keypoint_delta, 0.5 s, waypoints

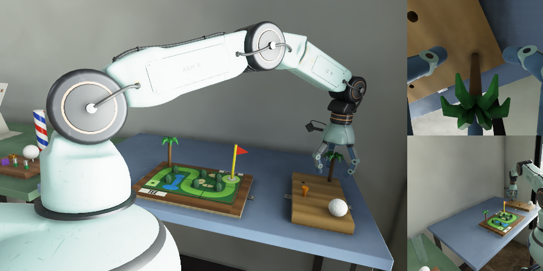R 413 338 801, 0 100 1, 97 0 26, 69, tips 0 -42 147, 37 21 147, -37 22 147. Base. Camera 410, 1 29 96, 100 -4 0

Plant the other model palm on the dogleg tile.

R500513500495500499504500501t500500500i500500500m500500500 B500500500
